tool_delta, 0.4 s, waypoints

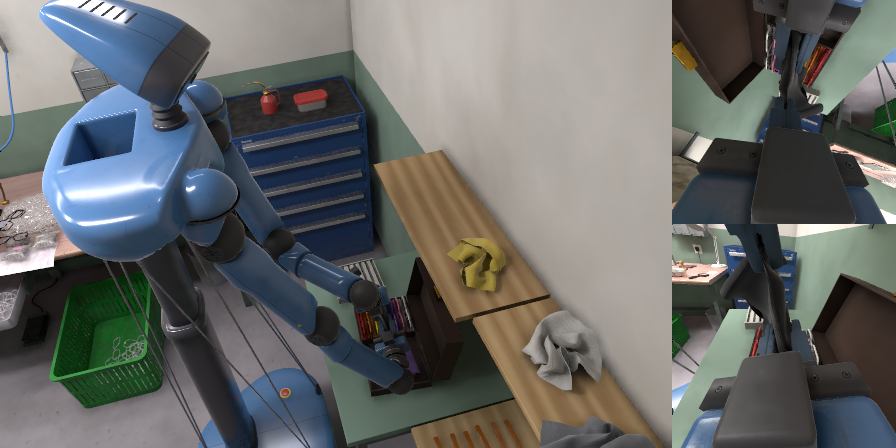R 36 1286 993, -11 5 99, 96 -26 12, 22. L 13 1195 989, 16 83 53, -96 26 -12, 3. Base. Camera 1463, -6 66 75, 100 9 0

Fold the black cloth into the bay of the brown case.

R500500501500500500500 L500500501500500500497 B500500500
